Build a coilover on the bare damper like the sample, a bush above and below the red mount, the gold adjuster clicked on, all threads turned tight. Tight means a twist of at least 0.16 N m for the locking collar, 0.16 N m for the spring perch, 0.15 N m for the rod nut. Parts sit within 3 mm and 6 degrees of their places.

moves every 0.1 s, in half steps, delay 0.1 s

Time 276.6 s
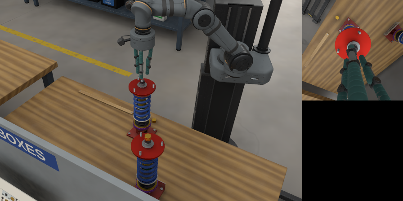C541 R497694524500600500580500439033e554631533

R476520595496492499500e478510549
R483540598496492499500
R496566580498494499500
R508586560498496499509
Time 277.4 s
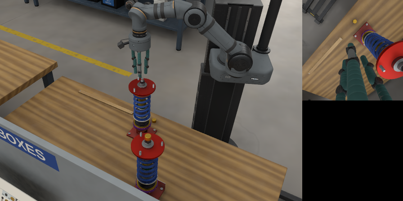C541 R497721552503600495583495445042e553640546

R533606499498498499500
R533604493498498501500e514544505
R535602484498498501500e511548501
R536602480498498499500e508548500
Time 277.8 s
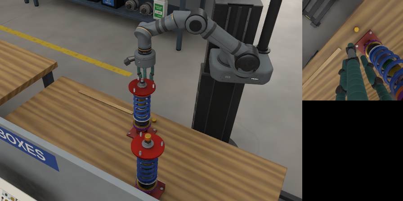C541 R504744551504600492584493446042e555649547

R535602474498498499500
R533596470496498499500
R530578471496498499500
R520554476
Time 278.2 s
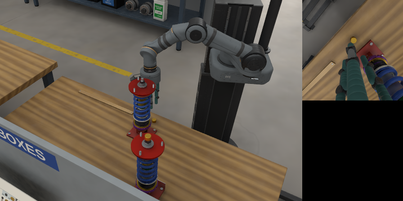C541 R512766546506599490585489448042e555659547

R510528485500498500500
R505510495
hold
hold
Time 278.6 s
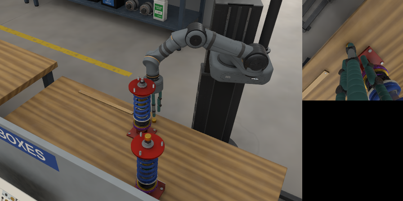C541 R514771543506599489585489449042e556661546

R501518502
R502536501
R502548499
R500548500500500500471
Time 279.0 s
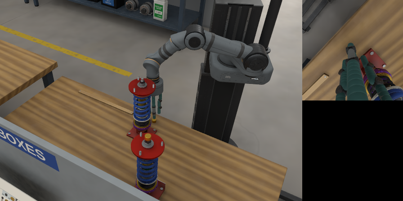C541 R514778543506599489585489449042e554665546

R500546500
R500538500
R500522500
hold
